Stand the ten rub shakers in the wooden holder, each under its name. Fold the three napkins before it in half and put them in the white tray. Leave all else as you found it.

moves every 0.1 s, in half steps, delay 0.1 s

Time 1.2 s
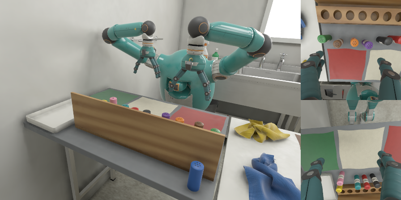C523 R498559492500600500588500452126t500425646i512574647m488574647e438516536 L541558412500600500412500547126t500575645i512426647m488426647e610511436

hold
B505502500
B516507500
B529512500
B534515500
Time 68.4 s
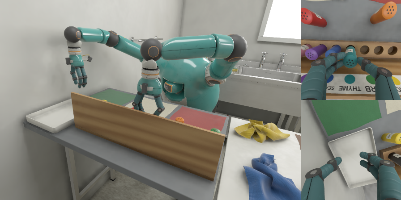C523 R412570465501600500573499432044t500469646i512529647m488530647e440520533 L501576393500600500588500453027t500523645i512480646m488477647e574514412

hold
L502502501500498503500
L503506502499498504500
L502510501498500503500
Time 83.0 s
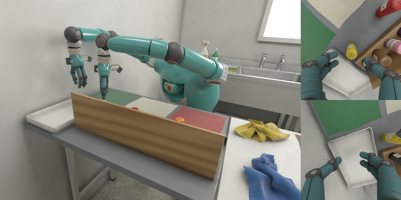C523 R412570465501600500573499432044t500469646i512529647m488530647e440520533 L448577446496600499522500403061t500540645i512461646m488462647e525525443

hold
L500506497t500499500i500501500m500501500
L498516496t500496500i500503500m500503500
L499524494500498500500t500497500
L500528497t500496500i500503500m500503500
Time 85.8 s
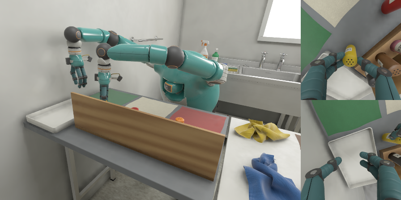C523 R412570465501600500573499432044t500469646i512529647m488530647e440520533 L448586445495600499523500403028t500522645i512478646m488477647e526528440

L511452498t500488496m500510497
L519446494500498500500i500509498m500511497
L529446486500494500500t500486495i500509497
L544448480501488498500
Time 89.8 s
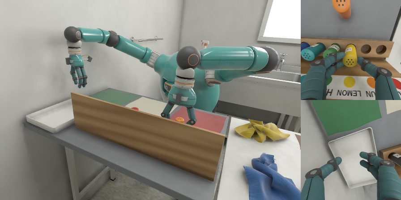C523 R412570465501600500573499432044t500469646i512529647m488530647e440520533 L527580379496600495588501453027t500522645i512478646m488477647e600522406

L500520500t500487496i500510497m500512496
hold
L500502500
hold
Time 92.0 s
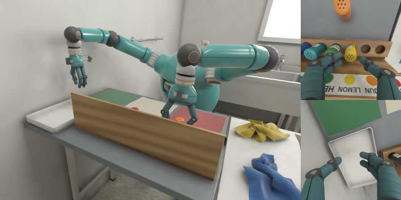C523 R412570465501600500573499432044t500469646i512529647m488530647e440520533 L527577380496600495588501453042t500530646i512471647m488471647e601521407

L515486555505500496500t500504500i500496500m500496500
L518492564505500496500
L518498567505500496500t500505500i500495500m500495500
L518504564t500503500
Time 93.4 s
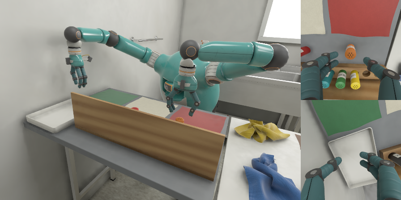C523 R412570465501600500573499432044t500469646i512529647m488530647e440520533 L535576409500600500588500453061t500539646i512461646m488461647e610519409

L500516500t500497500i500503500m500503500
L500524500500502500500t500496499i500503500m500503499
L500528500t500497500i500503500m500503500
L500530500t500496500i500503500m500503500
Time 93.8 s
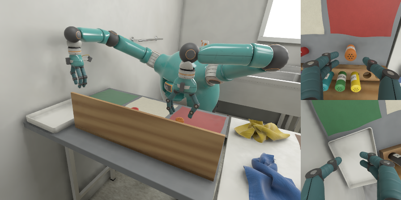C523 R412570465501600500573499432044t500469646i512529647m488530647e440520533 L535580409500600500588500453056t500537646i512463647m488464647e610520409

L500528500t500499500
L500524500t500496500i500503500m500503500
L500518500t500501500i500501500m500501500
L500510500t500501500
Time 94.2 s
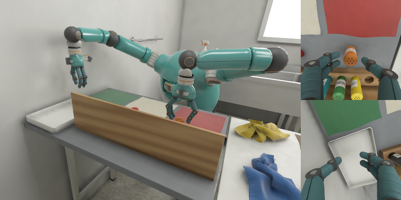C523 R412570465501600500573499432044t500469646i512529647m488530647e440520533 L535586409500600500588500452051t500534645i512466647m488466647e610522408

Lt500501500
hold
Lt500496500i500504500m500504500
Lt500488500i500512500m500512500
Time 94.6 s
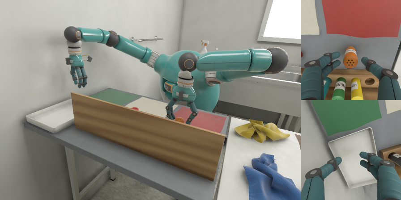C523 R412570465501600500573499432044t500469646i512529647m488530647e440520533 L535587409500600500588500452050t500534646i512467647m488467647e610522408

Lt500488500i500512500m500512500
Lt500489500i500512500m500512500
Lt500496499i500503499m500503499
Lt500493497i500504498m500506497
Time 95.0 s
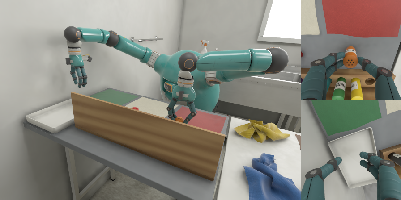C523 R412570465501600500573499432044t500469646i512529647m488530647e440520533 L535587409500600500588500452029t500524646i512479647m488477647e610522408

Lt500488495i500506497m500509496
Li500507498m500510497
Lt500492498i500505499m500508498
Lm500509498
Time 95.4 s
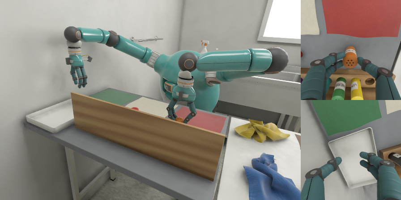C523 R412570465501600500573499432044t500469646i512529647m488530647e440520533 L535587409500600500588500452028t500523645i512479646m488477646e610522408

hold
hold
L502486497
L503472492
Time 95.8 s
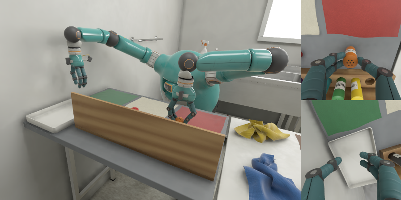C523 R412570465501600500573499432044t500469646i512529647m488530647e440520533 L535587409500600500588500452028t500523645i512479646m488477646e610522408

L504462488
L504460483
L508466471t500490497
L511474457t500488496i500506498m500510497
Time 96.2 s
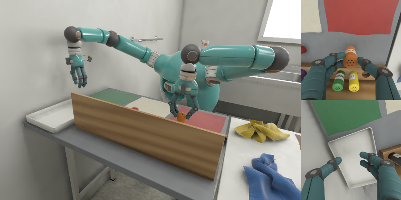C523 R412570465501600500573499432044t500469646i512529647m488530647e440520533 L536579406500600500588500452028t500523645i512479646m488477646e611521408

L514480439t500487496i500507498m500511497e508498503
L515482430e505498503
L514486429497498500500
L510492434
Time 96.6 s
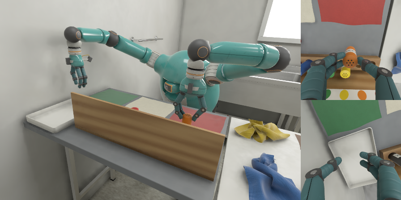C523 R412570465501600500573499432044t500469646i512529647m488530647e440520533 L539574392500600500588500453027t500522645i512479646m488477646e612521409

L503498441
L498506447
L498512452
L497516456
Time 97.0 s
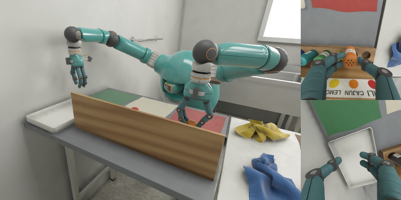C523 R412570465501600500573499432044t500469646i512529647m488530647e440520533 L540575380500600500588500453027t500522645i512479646m488477647e610522408

L497514466
L498510479
L500504490
L500502497
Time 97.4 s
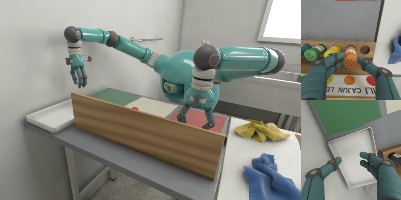C523 R412570465501600500573499432044t500469646i512529647m488530647e440520533 L539577373500600500588500453027t500522645i512479646m488477647e607523407

hold
hold
L502502501499500502500
L500504503
L502508501
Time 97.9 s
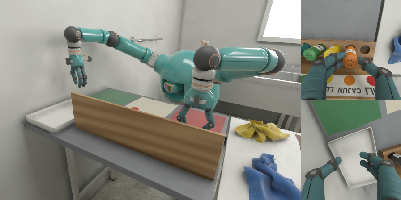C523 R412570465501600500573499432044t500469646i512529647m488530647e440520533 L539578373500600499588500453027t500522645i512479646m488477647e607523407

L500512500
L500518500502500501500
L500522500
L500522500
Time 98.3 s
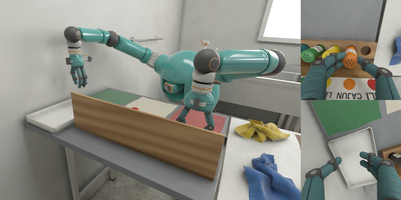C523 R412570465501600500573499432044t500469646i512529647m488530647e440520533 L540580373499600499588501453027t500522645i512479646m488477647e608524407

L500520500
hold
hold
L500502500t500491497i500505499m500509498
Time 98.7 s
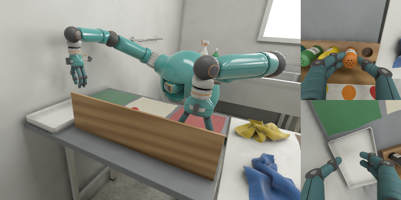C523 R412570465501600500573499432044t500469646i512529647m488530647e440520533 L540584373499600500588501453028t500523645i512479646m488477647e608525406

Lt500497499i500502499m500503499
Lt500501500i500499500m500499500
Lt500502500i500498500m500498500
Lt500503500i500497500m500497500
Lt500503500i500497500m500497500
Li500497500m500497500
Lm500497500
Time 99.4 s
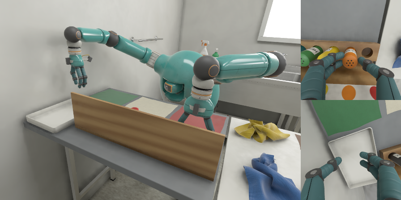C523 R412570465501600500573499432044t500469646i512529647m488530647e440520533 L540584373499600500588501453035t500526645i512476646m488474647e608525406

hold
hold
L500488500t500501500m500497500
L499476502t500502500i500499500m500496500
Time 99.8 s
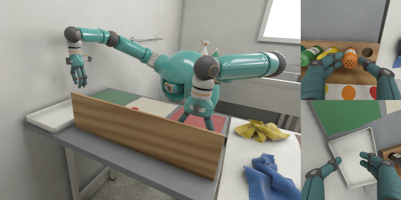C523 R412570465501600500573499432044t500469646i512529647m488530647e440520533 L540584373499600500588501453037t500527645i512474646m488472646e608525406

L499468502i500498500m500499500e497484505
L498466503t500503500i500497500
L492470511500502500500
L480480525t500503500i500496500m500499500
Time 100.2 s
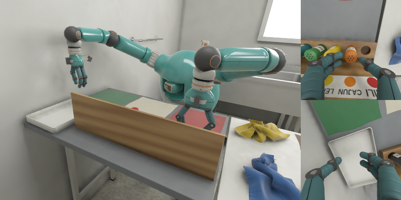C523 R412570465501600500573499432044t500469646i512529647m488530647e440520533 L539577374499600499588501453041t500530645i512472646m488470646e607523407

L463484542500504497500
L449484554500508497500t500503500i500496500m500497500
L439486565501510498500
L435490571501508498500t500503500i500497500m500497500
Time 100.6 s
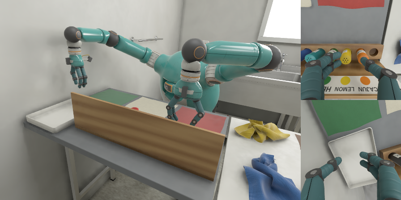C523 R412570465501600500573499432044t500469646i512529647m488530647e440520533 L530574384500600499586500449047t500532645i512468646m488469646e603520407

L436494570500508500500e451478507
L439494565500508500500t500503500i500497500m500497500
L443498560500508500500
L444502558502508501500t500503500i500498500m500497500
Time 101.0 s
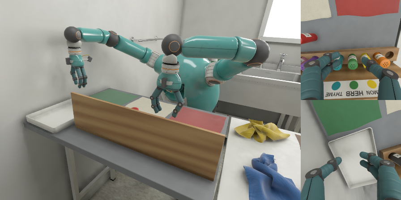C523 R412570465501600500573499432044t500469646i512529647m488530647e440520533 L517572399501600499583499444052t500535645i512466646m488466646e592516408

L444504558502508501500t500502500
L443506560500508500500t500502500i500498500m500498500
L440508560500508500500
L440510560502508501500t500502500i500497500m500498500
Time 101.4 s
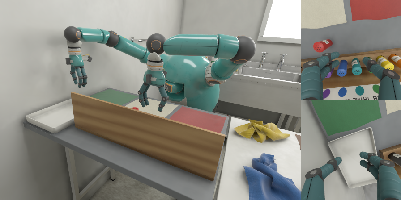C523 R412570465501600500573499432044t500469646i512529647m488530647e440520533 L504573412501600499579499439056t500538645i512464646m488464646e580515410

L445510557502508501500e444492519
L448510552500508500500t500502500m500498500
L456508545500506500500
L463506538500506500500
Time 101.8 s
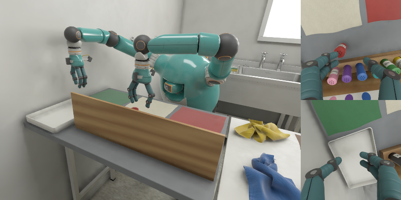C523 R412570465501600500573499432044t500469646i512529647m488530647e440520533 L492575424501600500575499434060t500539645i512462646m488462646e568513414

L474504526
L484504516499502502500
L493502507
hold
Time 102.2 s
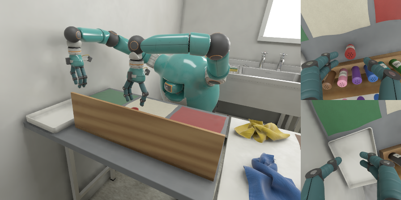C523 R412570465501600500573499432044t500469646i512529647m488530647e440520533 L487576429500600499574499433061t500540645i512462646m488462646e561513417

L500500500
hold
L500502500t500499500i500501500m500501500
L501508498
L501516498502502501500t500497500i500503500m500503500
L501524498t500496500
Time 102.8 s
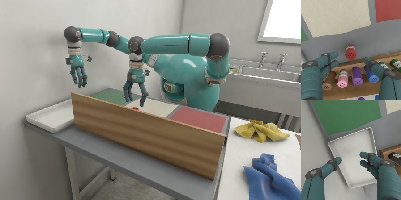C523 R412570465501600500573499432044t500469646i512529647m488530647e440520533 L487578429500600499574500432060t500539645i512462646m488462646e561514417

L500528500t500497500m500503500
L500530500t500496500i500503500m500503500
L500530500t500498500
L500524500t500496500i500503500m500503500
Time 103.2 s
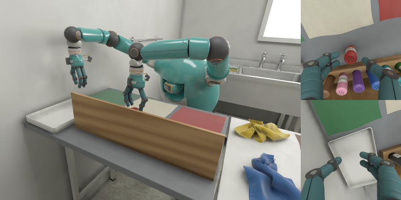C523 R412570465501600500573499432044t500469646i512529647m488530647e440520533 L487584429500600500573500432053t500535645i512465646m488465646e561516415

L500516500t500500501i500500501m500501500
L500510500t500501500i500500501
Lt500501500
hold
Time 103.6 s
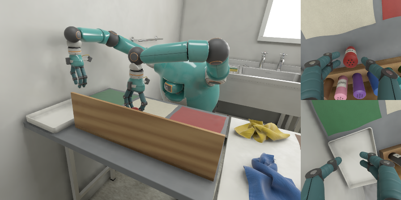C523 R412570465501600500573499432044t500469646i512529647m488530647e440520533 L487587429500600500573500432051t500534646i512466647m488467646e560518415

Lt500495500i500505500m500504500
Lt500488500i500513500m500512500
Lt500488500
Lt500489500i500512500m500512500
Lt500496499i500504499m500503500
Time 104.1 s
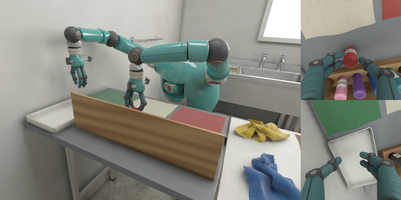C523 R412570465501600500573499432044t500469646i512529647m488530647e440520533 L487587429500600500573500432033t500525646i512475647m488475647e560518415

Lt500492497i500505498m500506498
Lt500487495i500507497m500509497
Lt500492497i500505498m500507497
Lt500491497i500506498m500509497
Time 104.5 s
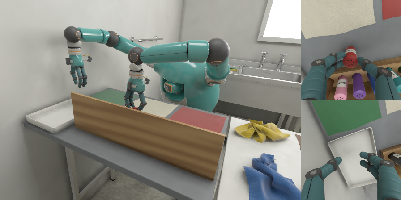C523 R412570465501600500573499432044t500469646i512529647m488530647e440520533 L487587429500600500573500432028t500523645i512479646m488477647e560518415

hold
hold
L504486498
L506472495
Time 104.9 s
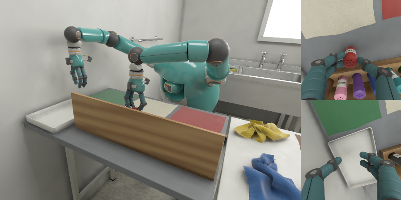C523 R412570465501600500573499432044t500469646i512529647m488530647e440520533 L487587429500600500573500432027t500523645i512479646m488477646e560518415

L511462491
L518460488t500490497
L528466481501498498500t500489496i500507498m500510497
L540478472501494498500t500487496i500508498m500511497
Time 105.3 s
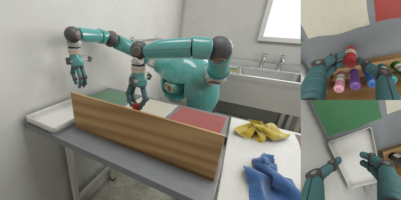C523 R412570465501600500573499432044t500469646i512529647m488530647e440520533 L490580427499600500573500432027t500523645i512479646m488477646e564515414

L557484462500492500500i500509498m500512497
L570484454500490500500e573492483
L579486448500488500500
L584490444501486498500
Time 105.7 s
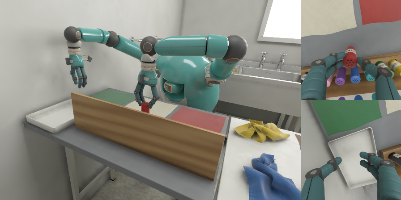C523 R412570465501600500573499432044t500469646i512529647m488530647e440520533 L501576419500600500577500436027t500522645i512479647m488477647e576514411

L585492443501488498500
L582492443498490499500
L579496444498490499500
L581498442501490498500
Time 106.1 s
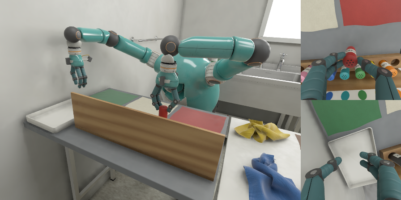C523 R412570465501600500573499432044t500469646i512529647m488530647e440520533 L520574406500600500582500443027t500522645i512480647m488477647e595516408

L581500438501492498500e571516504
L581498435500492500500
L578498435498492499500
L572500436498492499500
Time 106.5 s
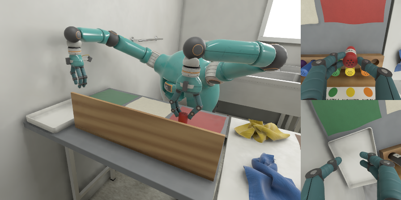C523 R412570465501600500573499432044t500469646i512529647m488530647e440520533 L537573393500600501586501449027t500522645i512480647m488477647e610520409

L556500442
L542500449500498500500
L526504453
L514508453
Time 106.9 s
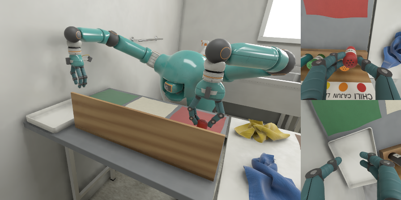C523 R412570465501600500573499432044t500469646i512529647m488530647e440520533 L550573380500600501588501453027t500522645i512480647m488477647e619524410

L504512453
L499516453
L498514462
L499512474
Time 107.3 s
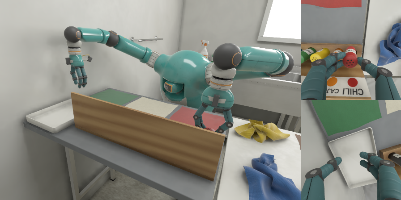C523 R412570465501600500573499432044t500469646i512529647m488530647e440520533 L552576370500600501588500453027t500522645i512480647m488477647e616525408

L498506489
hold
hold
L502502501499498502500
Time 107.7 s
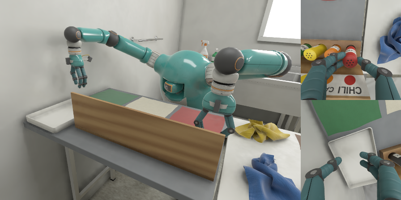C523 R412570465501600500573499432044t500469646i512529647m488530647e440520533 L552577366500600501588500453027t500522645i512480647m488477647e614525408

L502504501498498503500
L502508501
L500512500
L500518500e500500500
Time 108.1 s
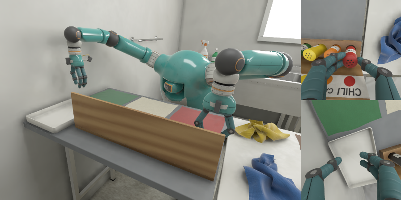C523 R412570465501600500573499432044t500469646i512529647m488530647e440520533 L552578367499600500588501453027t500522645i512480647m488477647e615526408

L500522500e502500501
L499520502
L500518500
hold
